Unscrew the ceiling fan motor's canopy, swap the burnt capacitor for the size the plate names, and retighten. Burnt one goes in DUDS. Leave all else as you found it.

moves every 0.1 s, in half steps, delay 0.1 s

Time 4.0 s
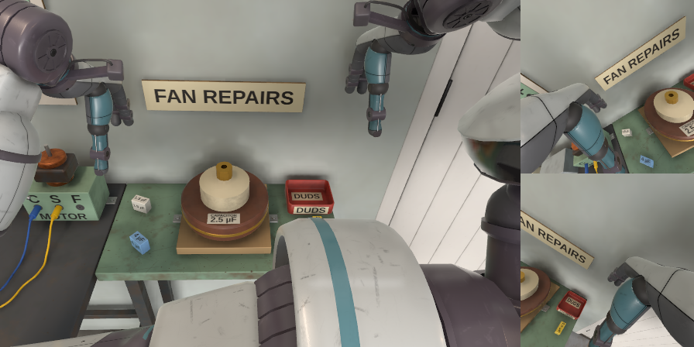C541 R548579390500600500496500600119t521486652i530630654m506630655e662530389 L438594379500600500503500400119t521514652i530370654m506370654e399618281

hold
B495500500
B483500500
B467500500
B454500500
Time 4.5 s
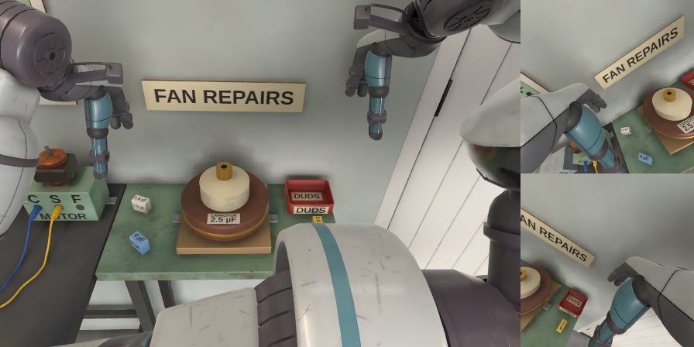C541 R548580385500600499496501600119t521486652i530630654m506630655e662530382 L438595374500600499503499400119t521514652i530370654m506370654e399618274

B448500500
B450500500
B459500500
B474500499
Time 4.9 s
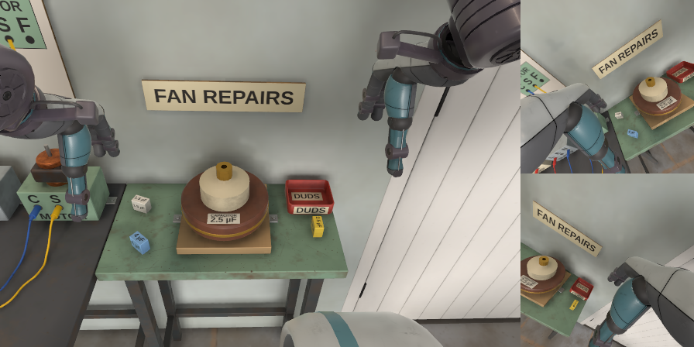C541 R549579362500600500496500600119t521486652i530630654m506630655e663530365 L439594352500600501503501400119t521514652i530370654m506370654e400618257

hold
hold
hold
hold
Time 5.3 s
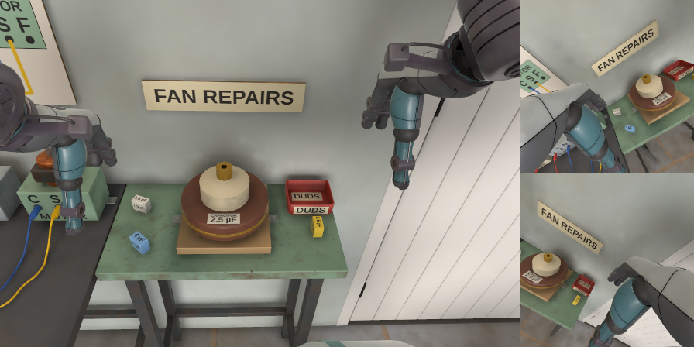C541 R549580360500600500497500600119t521486652i530630654m506630655e663530358 L440595350500600500503500400119t521514652i530370654m506370654e400618251

hold
hold
hold
hold
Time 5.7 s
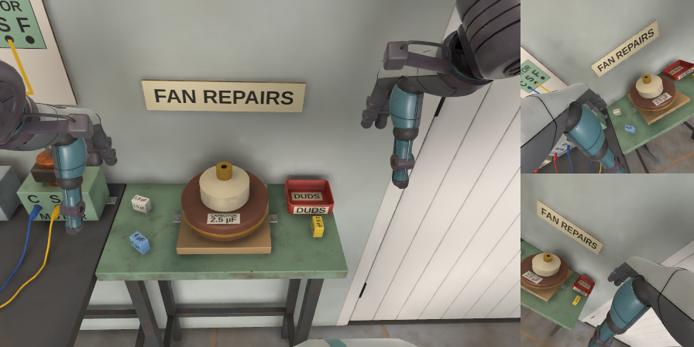C541 R549579359500600500496500600119t521486652i530630654m506630655e663530358 L440594349500600500503500400119t521514652i530370654m506370654e400618251

hold
hold
hold
Li501500500
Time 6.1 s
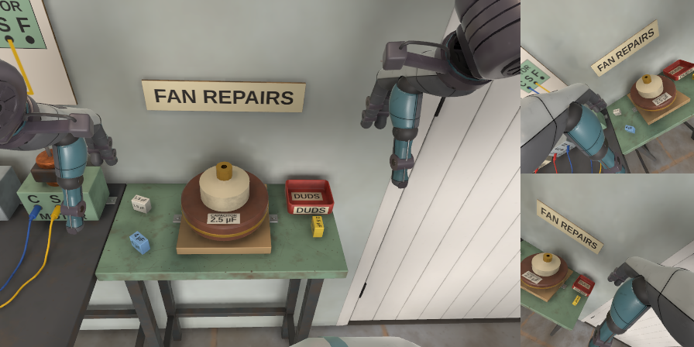C541 R549579360500600500496500600119t521486652i530630654m506630655e663530358 L440594349500600500503500400119t521514652i530370654m506370654e400618251

Li502500500m501500500
Li503500500m502500500
Lm503500500
hold
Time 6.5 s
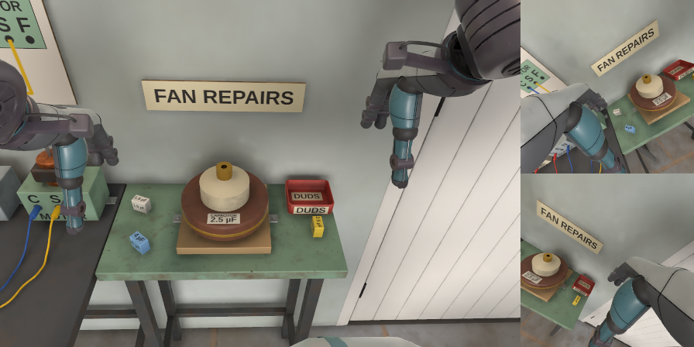C541 R549579360500600500496500600119t521486652i530630654m506630655e663530358 L440594349500600500503500400119t521514652i533371654m508370654e400618251

hold
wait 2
L515504513500504500500t500498501i501505501m500502500
L532506530500510500500t500495501i501508501m500506500
L550508546500530500500t500492501i500510500m500509500
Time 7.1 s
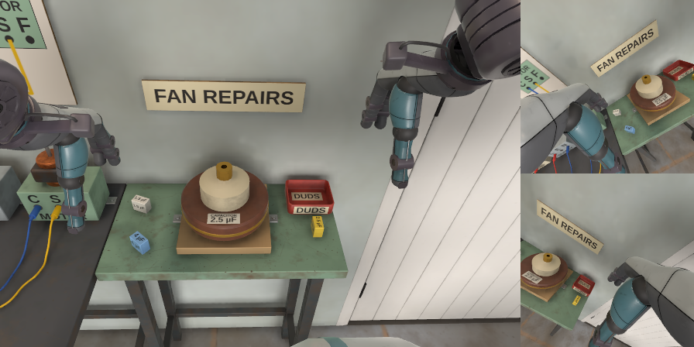C541 R549579360500600500496500600119t521486652i530630654m506630655e663530358 L442595351500600500501500400119t521513652i534374654m509371654e399615252

L562510557500550500500t500490501i500510500m500510500
L564512560500564500500t500489501i500510500m500510500
L562512557501570499500i500510500m500510500
L560512556503570497500i500510500m500511500
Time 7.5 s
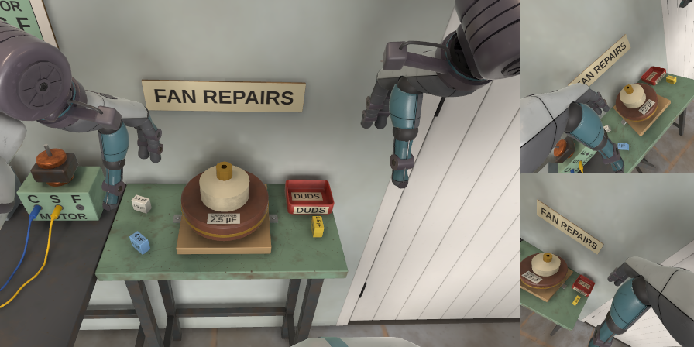C541 R549579360500600500497500600119t521486652i530630654m506630655e663530358 L455597363499600499462499407093t522499656i534388655m509384654e396598256

L559512554503570497500t500498498i500510500m500511500
L556510552501568499500t500495499i500510500m500511500
L553508549500566497500t500491500i500505500m500510500e515348552
L555510550500564497500t500490500i500504500m500505500e529356572
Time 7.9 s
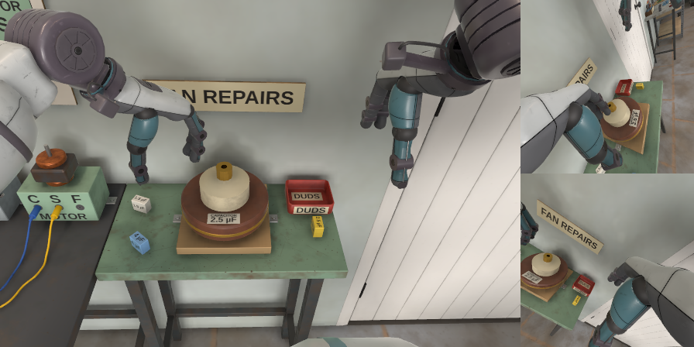C541 R549579360501600500496500600119t521486652i530630654m506630655e663530358 L467599374499600499421499438074t522494653i534401655m509398654e396566265

L556512554501566499500t500489500m500504500e540374595
L557516556501568499500t500501500i500501500m500501500
L557530553500570497500t500493499i500506499m500506499
L549548544499562499500t500498500i500501500m500501500
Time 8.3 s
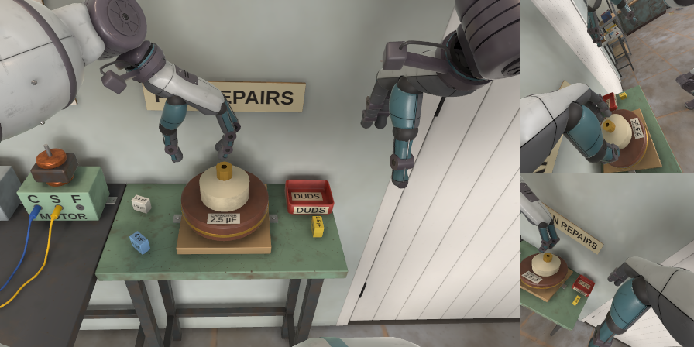C541 R549579360501600500497500600119t521486652i530630654m506630655e663530358 L478601384499600500403499478062t522485653i534403655m509403655e403547282

L531568529500544500500t500495500
L514572511501526499500
L501556501
L499532499
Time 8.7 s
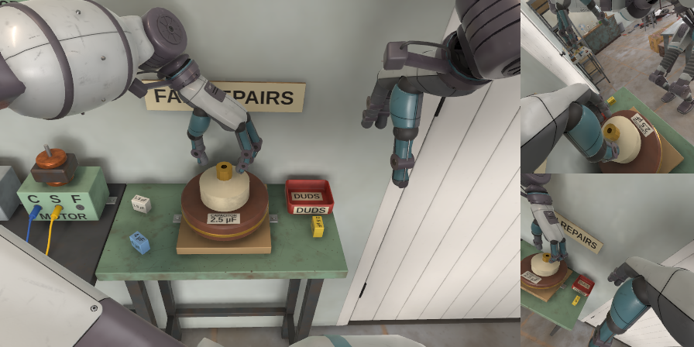C541 R550579360500600500497500600119t521486652i530630654m506630655e663530358 L486616391500600500401500514057t522481653i534404655m509404654e411544301

hold
hold
hold
hold
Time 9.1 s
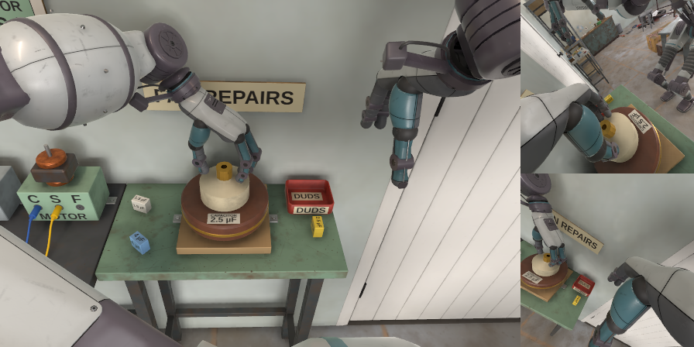C541 R549579360500600500496500600119t521486652i530630654m506630655e663530358 L485619390500600500401500513057t522481653i534404655m509404654e411545301

hold
L501500501t500497500i500503500m500503500
L506500503500498500500t500494500i500507500m500507500
L506500503500496500500t500491500i500510500m500509500
L501500501500496500500t500489500i500510500m500510500
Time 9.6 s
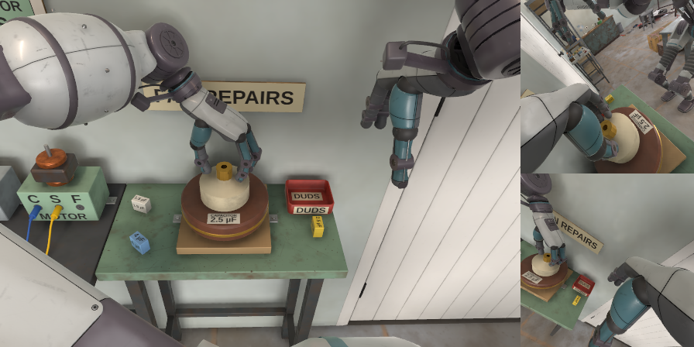C541 R549579360500600500496500600119t521486652i530630654m506630655e663530358 L486619391500600500401500512044t522476653i534411655m509411654e411545301

L500500500500496500500t500489500i500510500m500511500
L500500500500496500500t500489500i500511500m500511500
L500500500500496500500t500496500i500505500m500507500
L500500500500494500500t500492497i499503498m500501498
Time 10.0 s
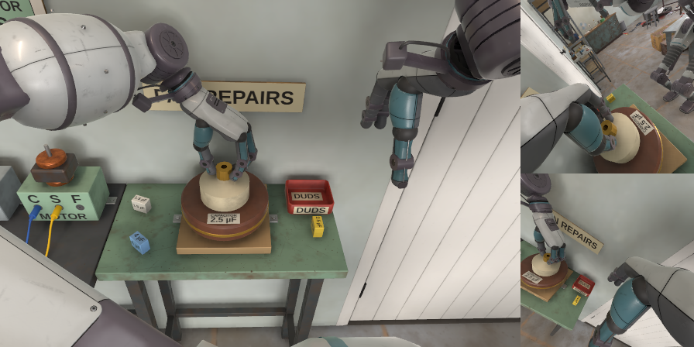C541 R549579360500600500496500600119t521486652i530630654m506630655e663530358 L486619391500600500400500509026t522467654i534421655m509422655e410545301

L500500500500482500500t502478492i498509496m500506495
L500500500500466500500t504465487i498515494m499513493
L500498500501442501500i498515495
L501498501503422500500t507465488i497517495m499516494e481488432
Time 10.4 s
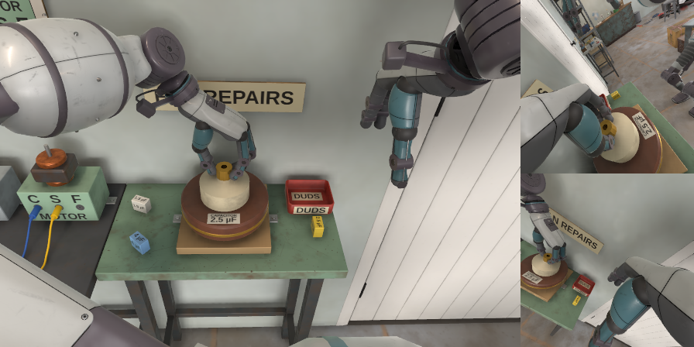C541 R549579360500600500496500600119t521486652i530630654m506630655e663530358 L486619391499600499401499483023t517464652i534422654m509421653e408545294

L501496501503418500500t510466488i497516495
L500496503501424499500t512465487
L501498504501430499500
L503498500503436500500e537406469
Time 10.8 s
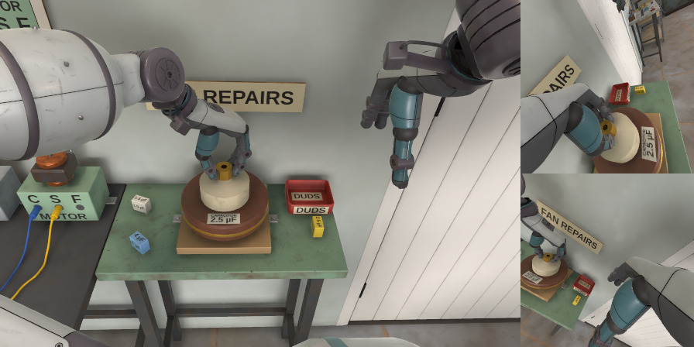C541 R549579360500600500496500600119t521486652i530630654m506630655e663530358 L486619391500600499426500432022t521465653i534422654m509424653e408537283

L503498500501444501500
L503498500501450501500e569384497
L503496500501454501500e572394502
L503496500501454501500e582396509
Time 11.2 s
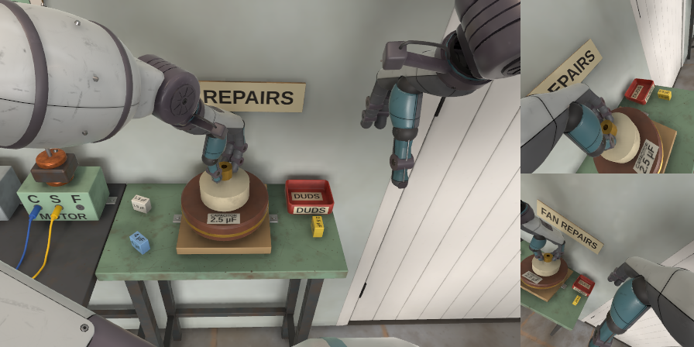C541 R549579360500600500496500600119t521486652i530630654m506630655e663530358 L486619391500600500458500409022t522465653i534421654m509423653e420514281

L504496499501456501500e571420512
L506496500501456501500e537462509
L504498501501456501500e500504508
L504498501501456501500e480528511
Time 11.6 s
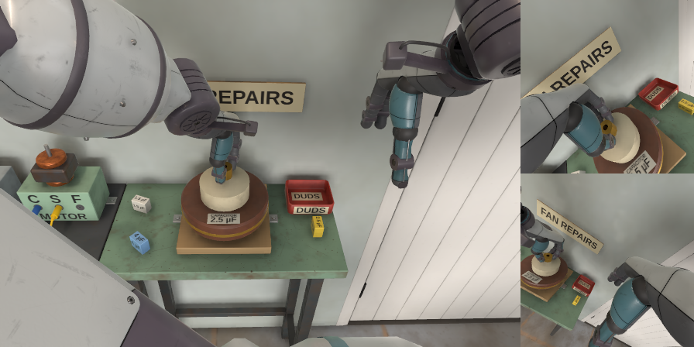C541 R549579360500600500496500600119t521486652i530630654m506630655e663530358 L486619391500600500486500401022t521465653i534421654m509423654e429504282

L504496501500450500500e473540521
L506498503500432500500e474548542
L506496503500416503500e508518565
L504496504500404503500e540494587
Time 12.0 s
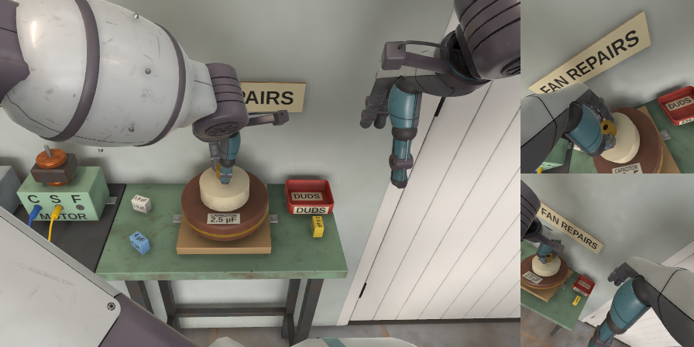C541 R549579360501600500497500600119t521486652i530630654m506630655e663530358 L486619390501600500531500405022t521465653i534421654m509423654e423512286

L506494506500398503500i497518494m499513494e548498601
L506494506500396503500e541516605
L504494504499398501500e544520602
L503492506499398501500e547518594
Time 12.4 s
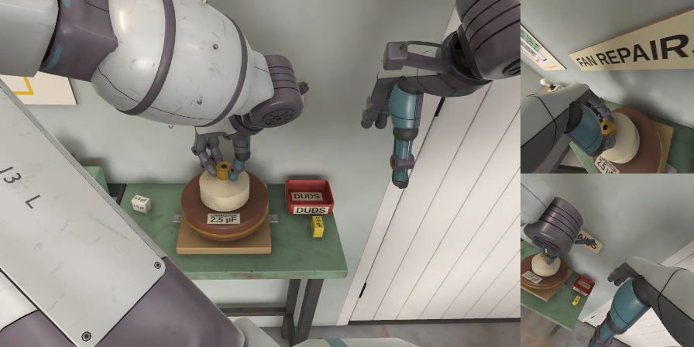C541 R549579360501600500497500600119t521486652i530630654m506630655e663530358 L486619390501600501588500452022t521465653i533421654m508423654e431514306

L503492506499398501500e554508581
L504492504499430501500e543498550
L504492504499472501500e524496521
L501492504e510498507
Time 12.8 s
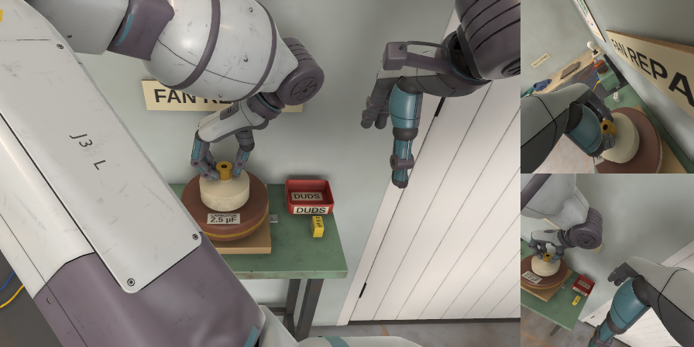C541 R549579360500600500496500600119t521486652i530630654m506630655e663530358 L486619390500600501600500510022t520464653i533421655m508422654e440516321

L501492504499500501500e503500503
hold
Lt506471490i498516494m500512494
L501494504499504499500t503487497i499507498m500505498
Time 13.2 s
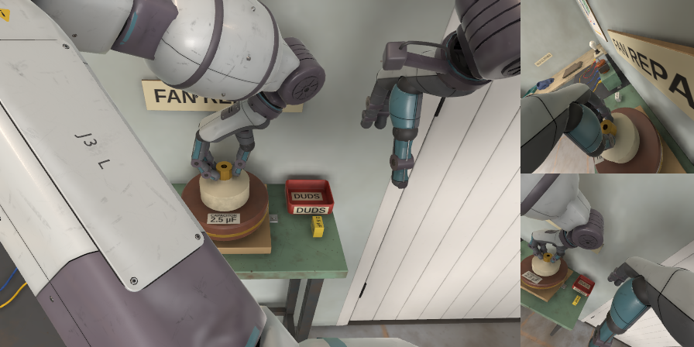C541 R549579360500600500496500600119t521486652i530630654m506630655e663530358 L486619390500600500599500510022t521464653i533421655m508422654e441516322

L500496503499508499500t500501500i500499500m499500500
L500496503500508500500m500499500
L500496503500506500500
L501498501500506500500t500500499i500499500m501499500
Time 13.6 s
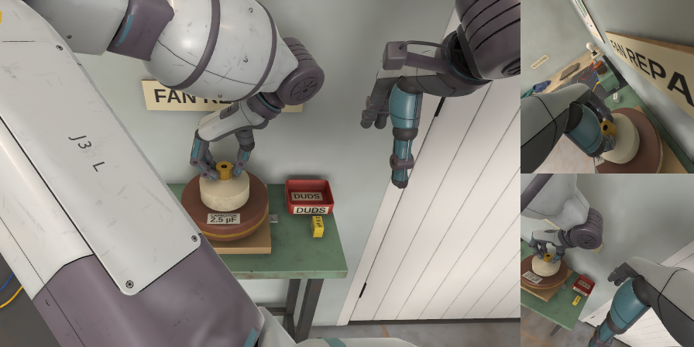C541 R549579360500600500497500600119t521486652i530630654m506630655e663530358 L486618391500600501600500506027t520467653i533419655m508420654e440516321

L501500501499508501500t501501500i500498500m500498500
L501500501499540501500t501505500i500494500m500494500
L500500500499582499500t501506501m500492500
L499498496499604499500t501503501m501493500
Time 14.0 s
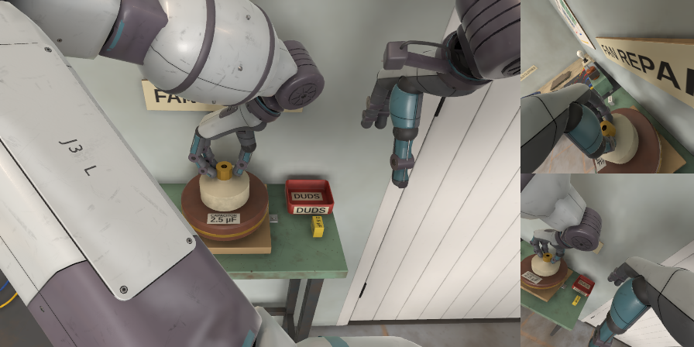C541 R550580360500600500497500600119t521486652i530630654m506630655e663530358 L486619391500600500597500474037t521471653i533414655m508414654e434517315

L497500494500610500500m501497500
L499502499501606499500t500499500m501500500e401574404
L500502500501600499500
L499502499501592499500m500501500
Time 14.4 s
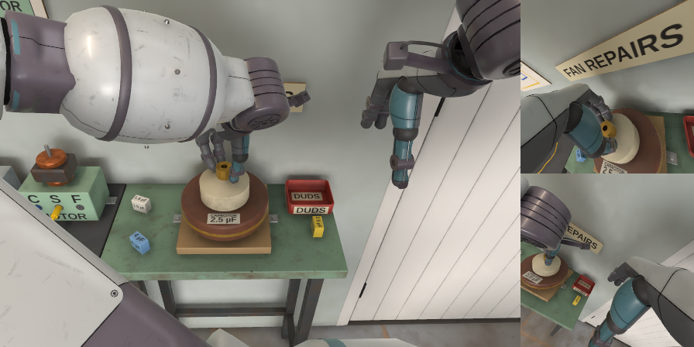C541 R549579360500600500496500600119t521486652i530630654m506630655e663530358 L486618391499600500550500413039t521472653i533413655m509412654e415530296

L499500499501584499500e440572422
L499500499499580499500
L499500499499574499500
L499502501500568497500
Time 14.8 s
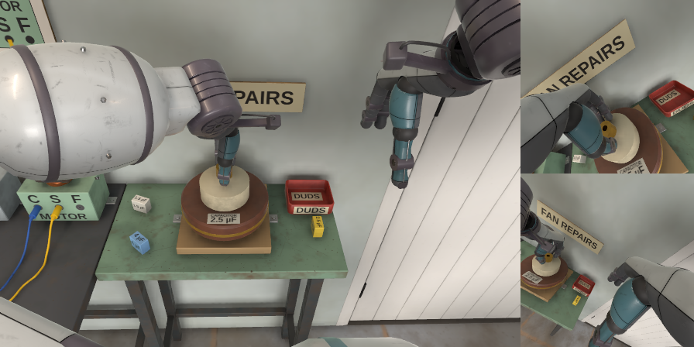C541 R549579360500600500496500600119t521486652i530630654m506630655e663530358 L486618390499600500492499400039t521472653i533413655m509412654e405543283

L499502501500566497500
L497502500500564497500
L497502500499564499500e487538498
L499502501499564499500
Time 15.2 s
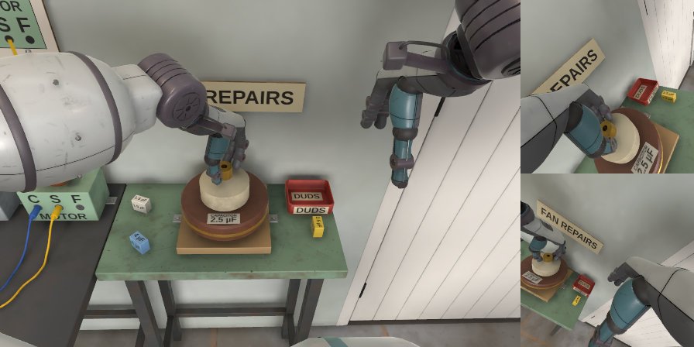C541 R549579360500600500496500600119t521486652i530630654m506630655e663530358 L486618390499600500446500416038t521472653i533413655m509412654e402551280

L499502501499566499500e498522521
L499500501499568499500
L500500500497570497500
L500500500496570499500
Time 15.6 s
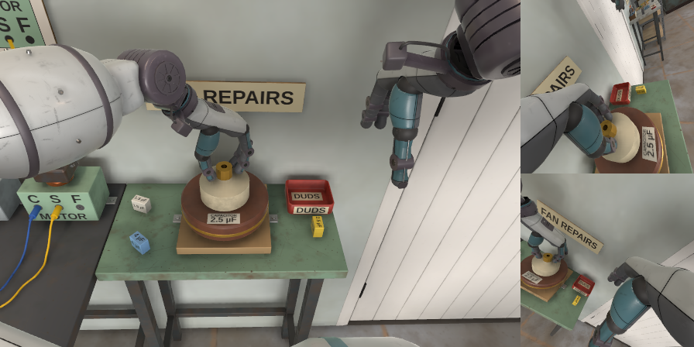C541 R549579360500600500496500600119t521486652i530630654m506630655e663530358 L486618391499600501415500447038t521472653i533413655m509412654e402554284

L500502500497578500500
L501502501497590500500
L501500501497574500500
L503500503499536499500
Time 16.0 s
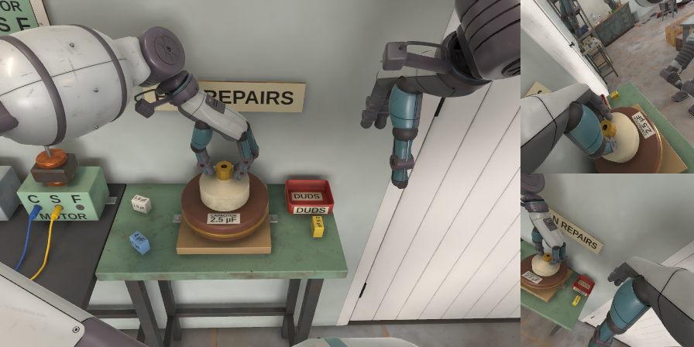C541 R549579360500600500497500600119t521486652i530630654m506630655e663530358 L486618391500600501400500509038t521472653i533413655m509412654e408552300

L501500499499510499500
hold
hold
hold
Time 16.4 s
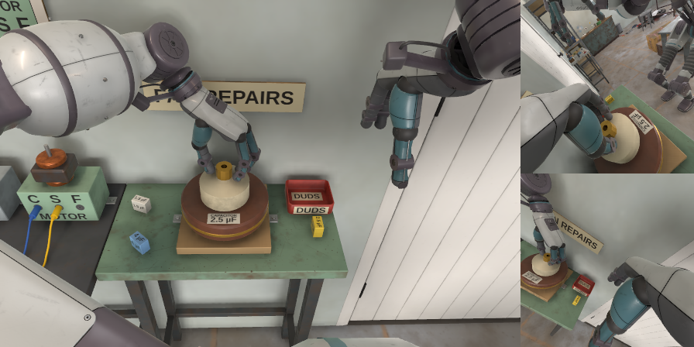C541 R549579359500600500496500600119t521486652i530630654m506630655e663530358 L486618391500600501401500514038t521471653i533413655m509412654e408552301

hold
hold
L500500500
hold
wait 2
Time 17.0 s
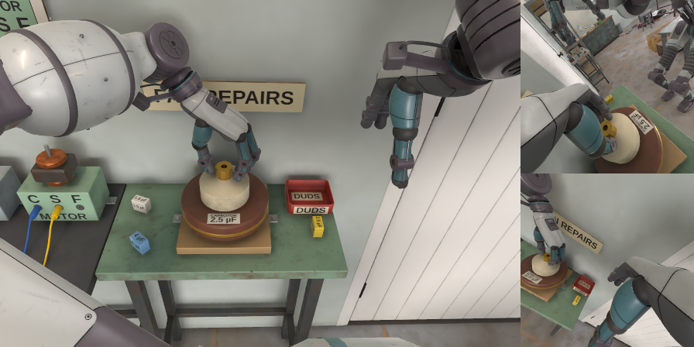C541 R549579360500600500496500600119t521486652i530630654m506630655e663530358 L486618391500600500401500513038t521471653i533413655m509412654e409552301

L500500500499498501500t500496500i500504500m500503500
Lt500495500i500506500m500507500
L500500500500496500500t500495500i500506500m500505500
Lt500495500i500506500m500505500
L500500500500496500500t500499500i500501500m500501500
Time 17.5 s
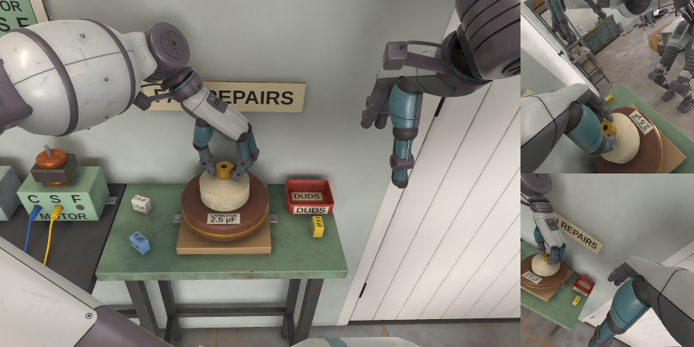C541 R549579360500600500496500600119t521486652i530630654m506630655e663530358 L486619391500600500401500511029t521467654i533419655m509418654e408551301

L500500500500492500500t501489497i499506498m500504498
L500500500500482500500t502478493i499511496m499509496
L500500500500466500500t503471490i498514495m499512495
L500500500501444499500i498514495m499510496
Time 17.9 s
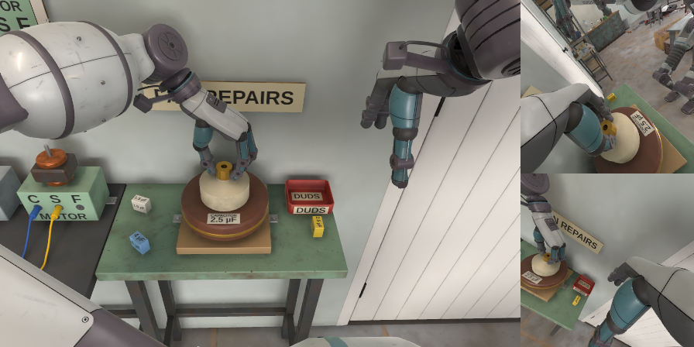C541 R549579360500600500496500600119t521486652i530630654m506630655e663530358 L486619391500600500400500501023t521465653i534420654m509422653e407552297

L500498500503426500500t504471490i498515495m500511496
L503498500503422500500t504474492i498514496m500509497e478512438
L503498500501428499500t504472490i497516495m499511496
L501498501501432499500
